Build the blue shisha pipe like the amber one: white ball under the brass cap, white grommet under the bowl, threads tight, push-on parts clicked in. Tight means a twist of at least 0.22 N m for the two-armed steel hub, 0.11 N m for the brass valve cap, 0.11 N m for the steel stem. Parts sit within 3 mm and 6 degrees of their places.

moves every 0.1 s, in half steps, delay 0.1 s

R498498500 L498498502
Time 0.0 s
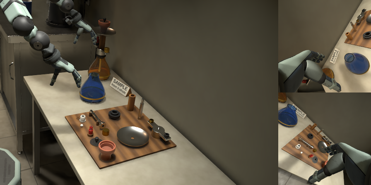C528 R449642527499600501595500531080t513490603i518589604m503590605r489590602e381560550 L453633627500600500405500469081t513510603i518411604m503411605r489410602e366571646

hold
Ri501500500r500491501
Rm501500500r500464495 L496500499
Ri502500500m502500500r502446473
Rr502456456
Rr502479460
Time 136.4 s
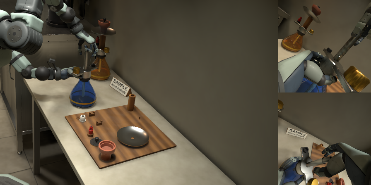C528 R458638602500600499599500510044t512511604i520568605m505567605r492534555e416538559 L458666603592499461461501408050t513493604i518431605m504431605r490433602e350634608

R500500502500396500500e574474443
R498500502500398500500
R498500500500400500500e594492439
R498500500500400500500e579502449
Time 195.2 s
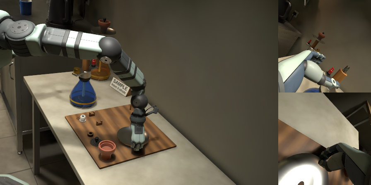C528 R529698517493594533520534408000t513534603i520547605m505547604r492534555e488593505 L435637608597500477477500403076t512505604i518417605m503416605r490417602e330617624

Rt501510497i499496499m500495498
Rr500500498
Ri499496499r500500498
Rt501510496i499495498m499494498
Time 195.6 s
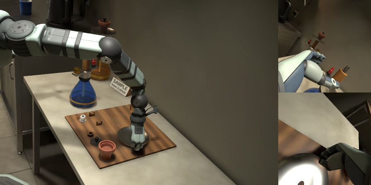C528 R529698517493594533520534408000t513536603i519545604m505546604r492534552e488593505 L435637608597500477477500403076t512505604i518417605m503416605r490417602e330617624

Rr500501498
hold
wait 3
Re501496510
Re501488522
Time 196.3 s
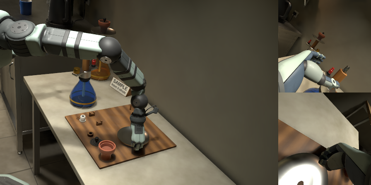C528 R529698517493594533520534408000t513536603i519545604m504545604r492535550e488593505 L435637608597500477477500403076t512505604i518417605m503416605r490417602e330617624

Re501482536
Re501482540
Re499482542
Re499486542
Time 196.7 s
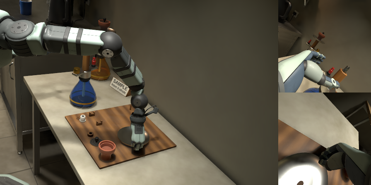C528 R529698517493594533520534408000t513536603i519545604m504545604r492535550e488589511 L435637608597500477477500403076t512505604i518417605m503416605r490417602e330617624

R498498498e496486548
Re496492546
Re494496546
Re494500546
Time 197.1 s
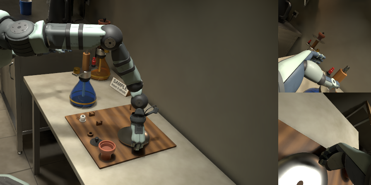C528 R529698517493594533520534408000t513536603i519545604m504545604r492535550e487586520 L435637608597500477477500403076t512505604i518417605m503416605r490417602e330617624

R500498500e492502545
Re490506549
R498496498502500498500e491506541
R498496498506500499500e496504518
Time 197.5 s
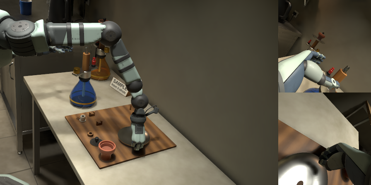C528 R529699517492594533520534408000t512536603i519545604m504545604r492535550e485586530 L435637608597500477477500403076t512505604i518417605m503416605r490417602e330617624

R498498498512500502500e502498488
R499498496522500505500
R499498496530500506500
R499496494537500507500
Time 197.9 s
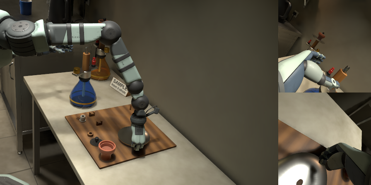C528 R529698517491591542519542411000t513537603i519545604m504544604r492535550e486585528 L435637608597500477477500403076t512505604i518417605m503416605r490417602e330617624

R497496494543500509500t500505498i500498499m500497498
R497494496545500510500t501500500i500500501m501499499r500500501
R497492496545500508500t501498501m501501500
R497486496545500508500t501500500i500499500m501500500
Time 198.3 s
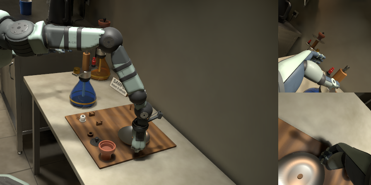C528 R529697517486573566515568428000t513540601i519544604m505543603r492535550e488587510 L435637608597500477477500403076t512505604i518417605m503416605r490417602e330617624

R496478498543500507500t499495503i500499501m500500502r500499505
R496462499539500507500t499497502i500496500m500498501
R492444503531500506500t499498502i500496500m500498501
R484420512520498504500t500504498i499495498m500497498r500500501
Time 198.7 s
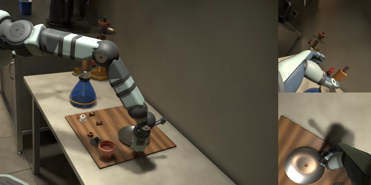C528 R529691517482548586510588453000t513536604i520545606m505543605r492534554e486593494 L435637608597500477477500403076t512505604i518417605m503416605r490417602e330617624

R477406521512498502500t500503499i499497499m500498499r500500498
R482432516506500501500t500503499i499497499
Rr500500497
hold
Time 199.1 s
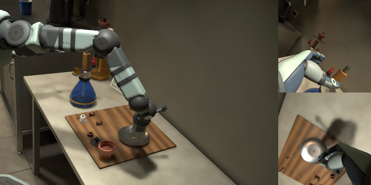C528 R525675520481538590508592463000t513536604i520543606m506542605r492534554e485583497 L435637608597500477477500403076t512505604i518417605m503416605r490417602e330617624

R498500498r500501498
R498498500496500499500t500500499i500500499m500501500r500501500
R498500500492500497500t500493500i501509501m500508500r500500502
R500506500482500496500t500486501i501513500m501514500r500499504
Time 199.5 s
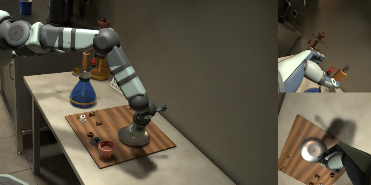C528 R525675520481539590508592462000t513536604i520543606m506543605r492534551e485582498 L435637608597501477477500403076t512505604i518417605m503416605r490417602e330617624

R502512498474500495500t500485501i500514500m500514500
R506514499467500494500r500500502
R506518497461500491500
R506520499457500491500
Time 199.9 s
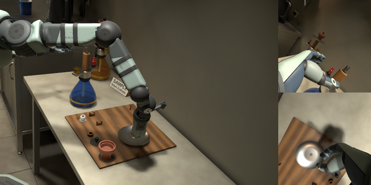C528 R526678520483555582511584446022t513522605i520557606m506557605r492534555e486578507 L435637608597500477477500403076t512505604i518417605m503416605r490417602e330617624

R506520499455500490500
R506520499457500491500
R506522501457500491500
R504520501461500493500
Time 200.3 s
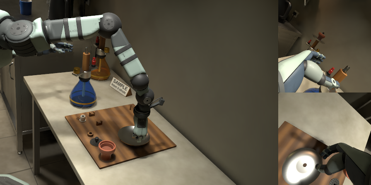C528 R528684519487579560517561423025t513520604i520558606m506558605r492534555e485577525 L435637608597500477477500403076t512505604i518417605m503416605r490417602e330617624

R504516501465502494500
R504512501472502495500
R502508500482500496500
hold
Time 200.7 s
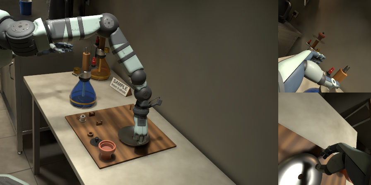C528 R530689518492593537519538409025t513520604i520558606m506558605r492534555e482581539 L435637608597500477477500403076t512505604i518417605m503416605r490417602e330617624

R498498498498500498500
hold
hold
R496508499
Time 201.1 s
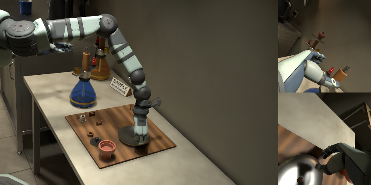C528 R530690518493594534519535408025t513520604i520558606m506558605r492534555e481582541 L435637608597500477477500403076t512505604i518417605m503416605r490417602e330617624

R494520501
R494528501498500500500
R494532501
R496528499
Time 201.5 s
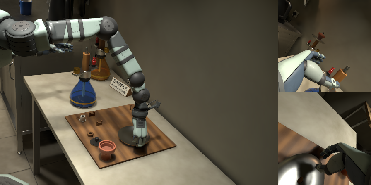C528 R529694519493594533519534408025t513520604i520558606m506558605r492534555e482585541 L435637608597500477477500403076t512505604i518417605m503416605r490417602e330617624

R498520498500500500500
R498510498 L496498499
hold
hold
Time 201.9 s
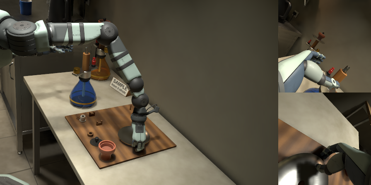C528 R529699518493594533519534408025t513520604i520558606m506558605r492534555e483590541 L435637608597501477477500403076t512505604i518417605m503416605r490417602e330617624

Rt500502500i500498500m500499500
Rt500504500
R498500500t501512497i499493498m499495498r500500498
Rt500501500i500499500m499500500r499500500
R498498500m500499500r500500501
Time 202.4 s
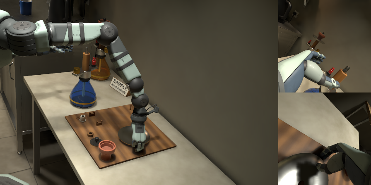C528 R529699519493594533519534408019t513525604i520555605m505557605r492534555e483590541 L435637608597500477477500403076t512505604i518417605m503416605r490417602e330617624

Rt499496501i500501501m500501501r500500501
Rm500499501
Rt500506499i499496499m500498500r500500499
Rt500501500i500498500m500499500r501500500
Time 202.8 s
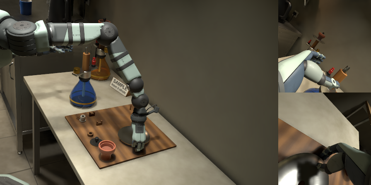C528 R529699519493594533519534408019t513524604i520555606m505556605r492534556e483590541 L435637608597500477477500403076t512505604i518417605m503416605r490417602e330617624

Ri500499500r501500500
Rt501509497i500495498m500495498r500500499
R496500499t500499500i500499500m500499500r499500500
Rt500501501i500498501m500497501
R498500498t500502500i500499500m500499500
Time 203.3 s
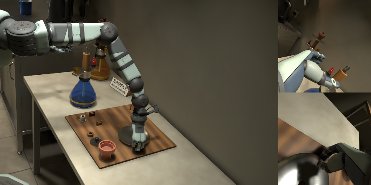C528 R529699519493594533519534408008t513530603i519550604m505552604r492534555e483590541 L435637608597500477477500403076t512505604i518417605m503416605r490417602e330617624

Rt500498501i501500500m500500501
Rt500499500i500499500m501500500
Rt500507498i499496499m500496499r500500499
Rt499500500i500499500m500499500r501500500
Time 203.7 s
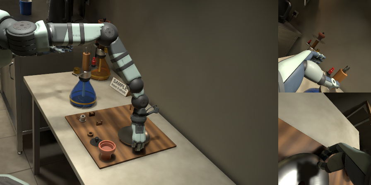C528 R529699519493594533519534408010t513528604i520550605m505552605r491534555e483590540 L435637608597500477477500403076t512505604i518417605m503416605r490417602e330617624

R498498500t500502501i500497500m500496500
Rt500500502i501497501m500496501r500500501
Rt500502500
Rt500505500i500495500m500495500
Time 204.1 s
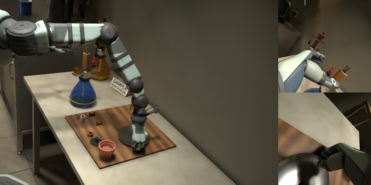C528 R529699519493594533519534408004t513531605i520546606m505547606r492534555e483590540 L435637608597500477477500403076t512505604i518417605m503416605r490417602e330617624

Rm500499499
Rt501512496i498494497m499494497r500500499
Rt503522490i497490495m499490494r500500497
Rt504527485i496487493m499486492
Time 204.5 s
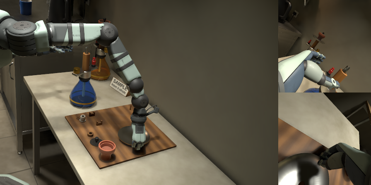C528 R529699519493594533519534408000t513533605i520544606m505546605r491534555e483590540 L435637608597500477477500403076t512505604i518417605m503416605r490417602e330617624

Rt504525487i497486493
Ri497484493m499485492r500500498
Rr500500498
Ri501484493r500500498
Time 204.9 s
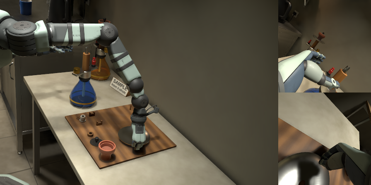C528 R529699519493594533519534408000t512536603i517545605m505546605r491534552e483590540 L435637608597500477477500403076t512505604i518417605m503416605r490417602e330617624

hold
Rt502524488i495486493r500500498
hold
hold
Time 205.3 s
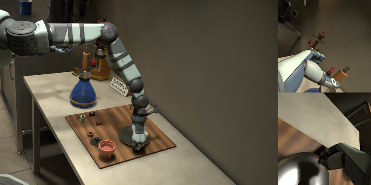C528 R529699519493594533519534408000t514535604i524543605m506545605r492534550e483590540 L435637608597500477477500403076t512505604i518417605m503416605r490417602e330617624

Ri492487494r500501498
hold
hold
R496498499504500501500
